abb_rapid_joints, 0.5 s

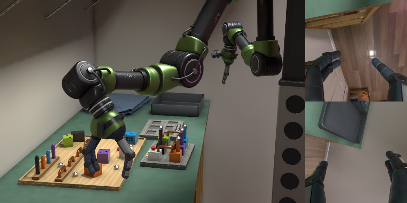R joints 51 -17 131 0 -106 -1, 320 -510 1070, 48 -57 -67, 43 -51 74, 126, tips 0 -75 146, 12 74 147, -12 74 147. L joints 66 31 68 -39 -112 -77, 247 741 1028, 0 0 -100, -100 0 0, 70, tips 0 44 145, 12 -42 147, -12 -42 147. Torso joints 796. Base. Camera -290 1680 1481, 39 -88 -25, -91 -41 0
T_ROB_R: MoveAbsJ [51.2,-16.6,130.5,0.4,-105.9,-1.1], vmax, fine, tool0;
T_ROB_R: g_MoveTo 126.1;
T_ROB_R: Set_thumb [0.0,-74.9,145.6];
T_ROB_R: Set_index [11.5,73.7,146.7];
T_ROB_R: Set_middle [-11.5,73.7,146.7];
T_ROB_L: MoveAbsJ [65.5,31.3,67.6,-39.3,-112.5,-76.6], vmax, fine, tool0;
T_ROB_L: g_MoveTo 69.6;
T_ROB_L: Set_thumb [0.0,44.2,145.3];
T_ROB_L: Set_index [11.5,-42.4,146.6];
T_ROB_L: Set_middle [-11.5,-42.4,146.6];
Set_torso [796.0];
Set_base [0.0,0.0,0.0];

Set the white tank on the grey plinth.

T_ROB_R: MoveAbsJ [51.5,-17.0,131.0,0.5,-105.8,-1.4], vmax, fine, tool0;
T_ROB_R: Set_thumb [0.0,-74.8,145.6];
T_ROB_R: Set_index [11.5,73.6,146.8];
T_ROB_R: Set_middle [-11.5,73.6,146.8];
T_ROB_L: MoveAbsJ [65.8,31.3,67.7,-39.2,-112.3,-76.9], vmax, fine, tool0;
T_ROB_L: Set_thumb [0.0,44.1,145.9];
T_ROB_L: Set_index [11.5,-42.8,146.6];
T_ROB_L: Set_middle [-11.5,-42.8,146.6];
Set_base [117.4,-28.7,0.0];
